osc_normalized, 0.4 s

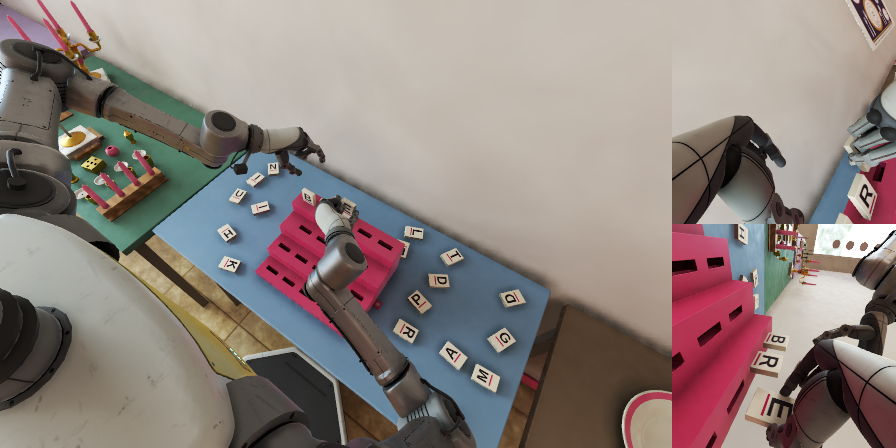R 547 56 210, 88 2 -47, 3 99 10, 22, tips 14 24 134, 16 74 135, 7 49 68, -11 47 60. L 569 188 275, 32 -27 -91, -73 54 -42, 35, tips 13 -15 134, 16 -86 136, 7 -47 80, -11 -43 71. Base. Camera 153 -206 852, 44 33 -83, 58 -81 -2

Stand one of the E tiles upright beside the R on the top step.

[-0.065, -0.003, -0.057, -0.049, -0.123, 0.029, 0.87, -0.002, -0.045, 0.011, -0.004, 0.039, 0.011, 0.000, 0.000, 0.000, 0.000, 0.000, 0.000, 0.000, 0.000, 0.000, 0.000, 0.000, 0.000, 0.32, 0.000, 0.000, 0.000, 0.000, 0.000, 0.000, 0.000, 0.000, 0.000, 0.000, 0.000, 0.000, 0.000, 0.000, 0.000]
